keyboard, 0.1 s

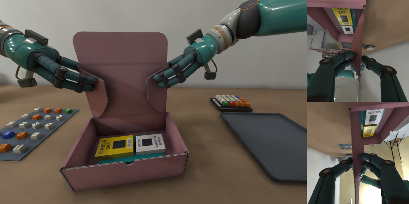R 17 87 295, -83 54 -11, 12 -2 -99, 17, tips 0 -17 145, 12 15 146, -12 19 146. L -152 86 272, 85 53 8, -11 2 99, 17, tips 0 16 144, 12 -17 146, -12 -20 146. Base. Head 0 28. Camera 275, 0 47 88, 100 0 0

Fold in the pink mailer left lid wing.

R> d13 w1 z26 thumb 0 -6 0 index 0 4 0 middle 0 6 0 L> a13 s3 z25 thumb 0 7 1 index 0 -4 0 middle 0 -5 0
